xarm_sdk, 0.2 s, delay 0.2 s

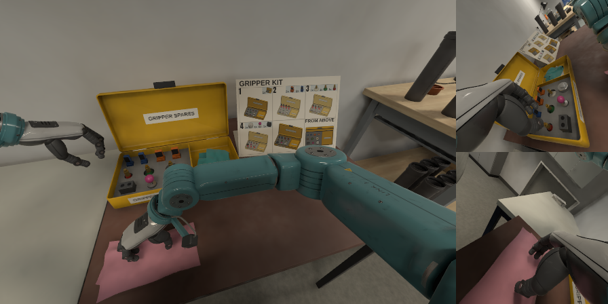R 377 121 30, 0 1 -100, -3 100 1, 61, tips 15 9 124, 22 84 126, 4 85 125. L 581 241 183, 10 -14 -98, -57 80 -17, 20, tips 15 -29 124, 21 -65 126, 4 -64 125. Base. Head -14 41. Camera 172 -21 494, 73 -19 -66, -25 -97 0
right.set_servo_cartesian([377.3, 121.1, 29.8, 179.6, 0.1, -178.1])
right.set_gripper_position(542)
right.move_thumb(15.0, 8.6, 124.3)
right.move_index(21.6, 84.5, 125.6)
right.move_middle(4.1, 85.0, 125.1)
left.set_servo_cartesian([581.4, 240.8, 182.6, -169.9, 0.0, -144.6])
left.set_gripper_position(181)
left.move_thumb(15.0, -29.1, 124.2)
left.move_index(21.0, -64.7, 125.6)
left.move_middle(4.3, -64.4, 125.1)
base.move(0.0, 0.0, 0.0)
head.move(-14.4, 41.3)

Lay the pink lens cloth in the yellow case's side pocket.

right.set_servo_cartesian([377.5, 122.1, 20.4, 179.5, 0.1, -178.1])
right.set_gripper_position(544)
right.move_thumb(15.0, 8.3, 124.3)
right.move_index(21.6, 84.7, 125.6)
right.move_middle(4.1, 85.2, 125.2)
left.set_servo_cartesian([581.4, 240.7, 182.7, -169.9, 0.0, -144.6])
left.set_gripper_position(182)
left.move_thumb(15.1, -28.4, 124.6)
left.move_index(21.0, -64.7, 125.7)
left.move_middle(4.3, -64.8, 125.7)
base.move(-0.1, -0.1, 0.0)
head.move(-14.5, 41.3)
